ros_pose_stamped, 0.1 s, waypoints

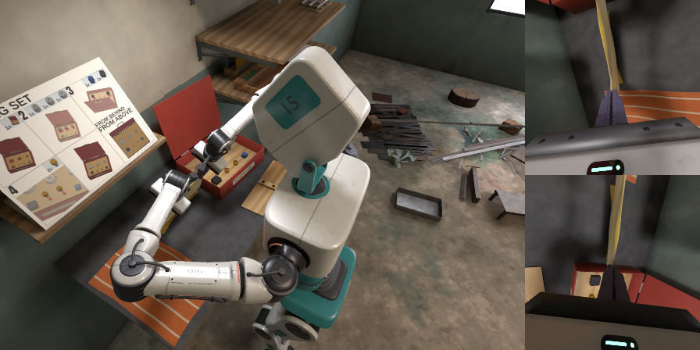R 538 -84 163, 44 -1 -90, 90 -2 44, 2. L 543 129 162, 44 -1 -90, -90 3 -44, 2. Base. Camera -41 510 1039, 30 -60 -74, -88 -47 3
right_pose: {position: {x: 0.5384, y: -0.0843, z: 0.1635}, orientation: {x: 0.698, y: 0.679, z: 0.159, w: 0.163}}
right_gripper: {position: 0.0024}
left_pose: {position: {x: 0.5432, y: 0.1289, z: 0.1621}, orientation: {x: -0.678, y: 0.699, z: -0.161, w: 0.159}}
left_gripper: {position: 0.0025}
base: {forward: 0.0000, left: 0.0000, turn_left: 0.000}

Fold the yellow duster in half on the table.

right_pose: {position: {x: 0.4927, y: -0.0817, z: 0.1173}, orientation: {x: 0.698, y: 0.680, z: 0.156, w: 0.159}}
right_gripper: {position: 0.0016}
left_pose: {position: {x: 0.4983, y: 0.1319, z: 0.1167}, orientation: {x: -0.678, y: 0.700, z: -0.158, w: 0.158}}
left_gripper: {position: 0.0020}
base: {forward: 0.0004, left: 0.0000, turn_left: 0.000}
